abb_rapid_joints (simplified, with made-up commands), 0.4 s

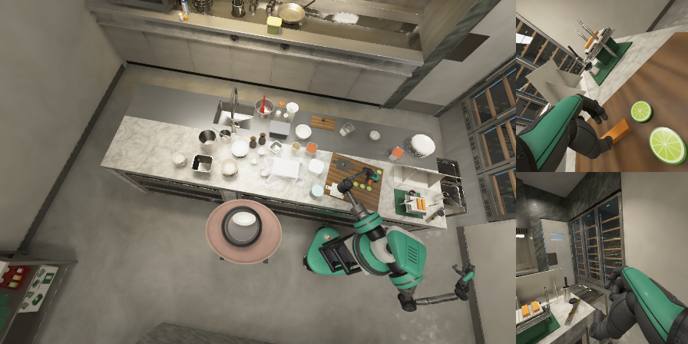R joints -3 40 38 122 82 -58 21, 458 -355 320, 51 66 -55, 84 -25 48, 27, tips 17 18 107, 16 76 108, 6 44 74, -10 40 66, -22 39 60. L joints 25 83 -39 86 126 -42 -76, 481 452 65, 25 1 -97, -64 75 -16, 30, tips 15 -24 124, 24 -69 125, 6 -69 125, -10 -40 66, -21 -39 59. Torso joints 372. Base. Camera -873 415 1925, 22 30 -93, 88 -48 5
T_ROB_R: MoveAbsJ [-2.8,40.4,38.1,121.5,82.1,-57.8,20.8], v10, fine, tool0;
T_ROB_R: g_MoveTo 27.0;
T_ROB_R: Set_thumb [16.7,17.8,106.6];
T_ROB_R: Set_index [16.2,75.8,107.8];
T_ROB_R: Set_middle [6.0,43.9,73.9];
T_ROB_R: Set_ring [-10.0,40.0,66.2];
T_ROB_R: Set_little [-21.6,39.2,59.6];
T_ROB_L: MoveAbsJ [25.4,83.2,-38.9,85.7,126.2,-41.9,-75.7], v10, fine, tool0;
T_ROB_L: g_MoveTo 29.6;
T_ROB_L: Set_thumb [15.2,-24.2,124.0];
T_ROB_L: Set_index [24.1,-68.9,125.3];
T_ROB_L: Set_middle [6.4,-68.9,124.9];
T_ROB_L: Set_ring [-10.1,-40.2,65.8];
T_ROB_L: Set_little [-21.1,-39.4,59.4];
Set_torso [372.3];
Set_base [0.0,0.0,0.0];

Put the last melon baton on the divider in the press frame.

T_ROB_R: MoveAbsJ [-2.7,40.4,38.0,121.5,82.1,-57.8,20.8], v10, fine, tool0;
T_ROB_R: g_MoveTo 27.1;
T_ROB_R: Set_thumb [17.3,17.4,106.4];
T_ROB_R: Set_index [16.1,75.9,107.8];
T_ROB_R: Set_middle [6.0,43.7,73.4];
T_ROB_R: Set_ring [-10.0,40.0,66.3];
T_ROB_R: Set_little [-21.4,39.2,59.6];
T_ROB_L: MoveAbsJ [25.4,82.4,-38.9,85.1,125.9,-42.3,-76.4], v20, fine, tool0;
T_ROB_L: g_MoveTo 29.4;
T_ROB_L: Set_thumb [15.3,-24.1,124.0];
T_ROB_L: Set_middle [6.3,-68.4,124.8];
T_ROB_L: Set_ring [-10.1,-40.3,65.7];
T_ROB_L: Set_little [-20.8,-39.4,59.5];
